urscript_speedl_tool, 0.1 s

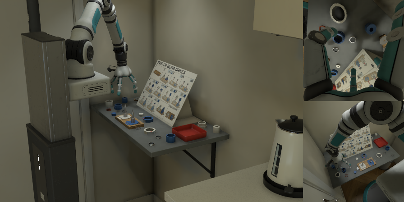R -163 689 2330, 7 100 0, 99 -7 8, 130, tips 0 -72 147, 113 -37 129, 43 59 147, -43 59 147, -108 -35 133. Base. Camera 792, 0 31 95, 100 1 0

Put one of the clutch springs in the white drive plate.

speedl(in_tool([-0.005, 0.003, 0.045, 0.00, 0.00, 0.00]), a=5)
rq_move(71)
set_thumb([0.000, 0.036, 0.001])
set_index([0.000, 0.000, 0.000])
set_middle([-0.020, -0.027, 0.000])
set_ring([0.018, -0.026, 0.000])
set_little([0.000, 0.000, 0.000])
set_base([0.000, 0.000, 0.00])
